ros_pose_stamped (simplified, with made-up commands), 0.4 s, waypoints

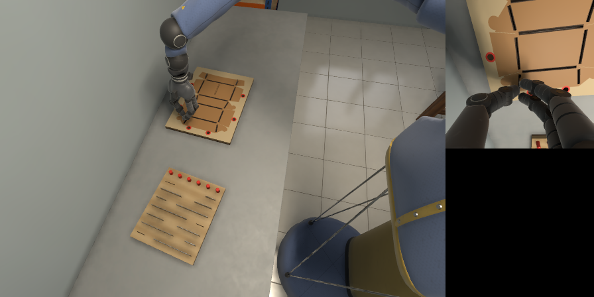R 834 -351 68, 4 12 -99, -97 25 0, 0, tips 0 -11 176, 15 9 178, -15 8 178. Base. Camera 495 258 904, 14 -48 -86, -97 -22 -4
pose: {position: {x: 0.8341, y: -0.3507, z: 0.0677}, orientation: {x: -0.609, y: 0.790, z: 0.037, w: 0.051}}
gripper: {position: 0.0000}
thumb: {thumb_x: 0.0000, thumb_y: -0.0113, thumb_z: 0.1762}
index: {index_x: 0.0152, index_y: 0.0092, index_z: 0.1775}
middle: {middle_x: -0.0152, middle_y: 0.0080, middle_z: 0.1777}
base: {forward: 0.0000, left: 0.0000, turn_left: 0.000}

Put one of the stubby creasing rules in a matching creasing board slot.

pose: {position: {x: 0.8343, y: -0.3496, z: 0.0573}, orientation: {x: -0.609, y: 0.791, z: 0.036, w: 0.050}}
thumb: {thumb_x: 0.0000, thumb_y: -0.0026, thumb_z: 0.1723}
index: {index_x: 0.0152, index_y: 0.0022, index_z: 0.1745}
middle: {middle_x: -0.0152, middle_y: 0.0015, middle_z: 0.1752}
